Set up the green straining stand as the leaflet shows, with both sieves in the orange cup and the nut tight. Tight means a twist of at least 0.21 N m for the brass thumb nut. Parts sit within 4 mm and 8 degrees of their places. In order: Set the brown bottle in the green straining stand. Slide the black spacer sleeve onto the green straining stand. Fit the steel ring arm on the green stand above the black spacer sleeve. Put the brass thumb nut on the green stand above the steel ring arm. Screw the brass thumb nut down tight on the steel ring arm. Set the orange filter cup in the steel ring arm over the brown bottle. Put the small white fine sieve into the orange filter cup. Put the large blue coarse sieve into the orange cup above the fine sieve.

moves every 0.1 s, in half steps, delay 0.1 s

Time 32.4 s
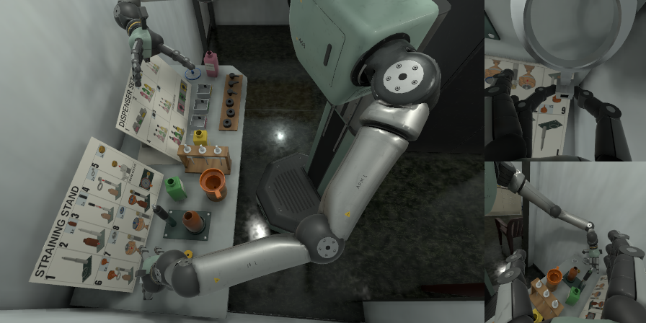C561 R441621389553512416422467446126t500425645i523574647m500574647r477574647e461630498 L418703269443582498504500400020t500519644i523417643m500481646r477415642e534639281

L529398540500506500500
L525408554500508500500r500504502
L518418569
L512436585502506498500
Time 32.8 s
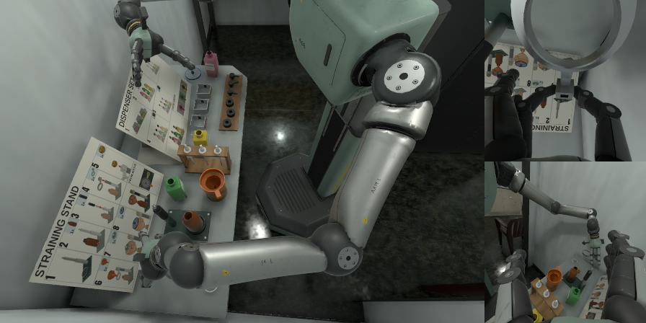C561 R441621389553512416422467446126t500425645i523574647m500574647r477574647e461630498 L424681277442582500499499400020t500519644i523422645m500481646r477420644e539634276

L504450596502508498500e475472503
L500462601e474456498
L500472599500506500500e472454500
L501480593500506500500e469466506
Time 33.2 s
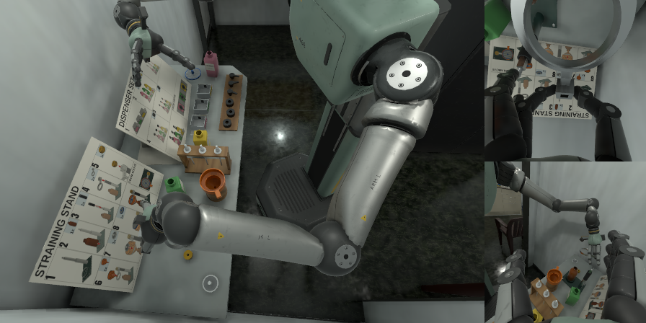C561 R441621389553512416422467446126t500425645i523574647m500574647r477574647e461629498 L426670297443582503495500400020t500519644i523422645m500481646r477422645e536629276

L500482583e469468508
L500490567502504500500e473466506
L500498555e477478509
L503508537e482498512
